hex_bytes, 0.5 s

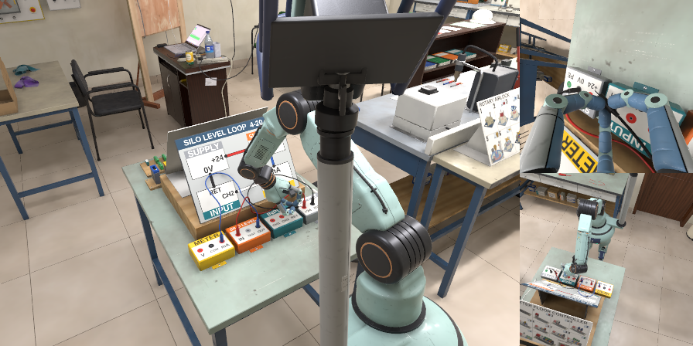R 104 815 1036, 58 80 12, -78 60 -18, 9, tips 0 -11 131, 11 5 133, -13 5 133. Base. Camera 907, -1 54 84, 100 2 0

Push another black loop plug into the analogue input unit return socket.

7B980A7E85718138CBFFF800800800800800800800800800800800800
